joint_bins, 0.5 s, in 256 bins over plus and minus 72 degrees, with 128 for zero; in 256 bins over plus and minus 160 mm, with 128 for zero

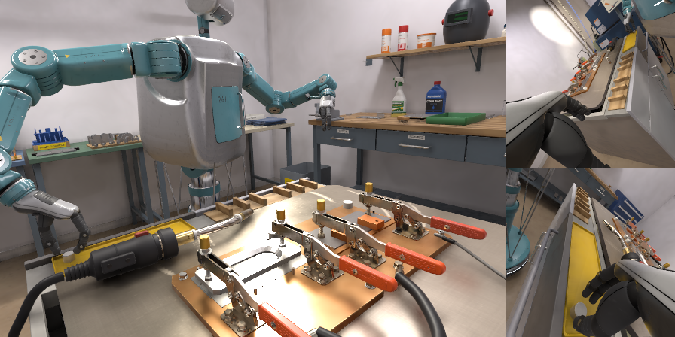R joints 98 132 -137 76 -30 57 58, 30 -602 810, 0 0 -100, 86 51 0, 30, tips 15 24 125, 24 69 126, 7 69 125. L joints 24 54 -9 105 97 -81 -55, 424 285 954, 4 -17 -98, -24 96 -18, 96, tips 15 12 123, 21 -106 124, 4 -106 125. Torso joints 321. Base. Camera 670 -1003 1119, -40 88 -24, 92 40 -6

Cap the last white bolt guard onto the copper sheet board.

132 127 124 125 128 128 126 75 128 129 128 128 127 128 128 127 128 128 128 128 128 128 128 128 255 128 128 128 128 128 128 128 128 128 128 128 128 128
